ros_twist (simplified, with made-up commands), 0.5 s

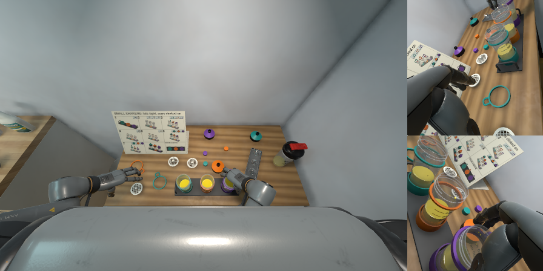R 280 -137 944, 3 -2 -100, 81 59 1, 96, tips 17 -10 123, 29 103 124, 6 103 124, -13 40 66. L 256 362 985, 0 1 -100, -64 77 1, 96, tips 17 20 118, 30 -112 121, 6 -115 120, -19 -114 117. Base. Head 0 58. Camera 119 0 1650, 53 0 -85, 0 -100 0

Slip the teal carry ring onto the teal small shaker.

right_twist: {linear: {x: 0.000, y: -0.001, z: 0.069}, angular: {x: 0.00, y: 0.00, z: 0.00}}
right_gripper: {position: 0.096}
right_thumb: {thumb_x: 0.000, thumb_y: 0.000, thumb_z: 0.000}
right_index: {index_x: 0.000, index_y: 0.000, index_z: 0.000}
right_middle: {middle_x: 0.000, middle_y: 0.000, middle_z: 0.000}
right_ring: {ring_x: 0.000, ring_y: 0.000, ring_z: 0.000}
left_twist: {linear: {x: 0.000, y: 0.000, z: 0.000}, angular: {x: 0.00, y: 0.00, z: 0.00}}
left_gripper: {position: 0.096}
left_thumb: {thumb_x: 0.000, thumb_y: 0.000, thumb_z: 0.000}
left_index: {index_x: 0.000, index_y: 0.000, index_z: 0.000}
left_middle: {middle_x: 0.000, middle_y: 0.000, middle_z: 0.000}
left_ring: {ring_x: 0.000, ring_y: 0.000, ring_z: 0.000}
cmd_vel: {linear: {x: 0.000, y: 0.000}, angular: {z: 0.000}}
head: {pan: 0.00, tilt: 0.00}
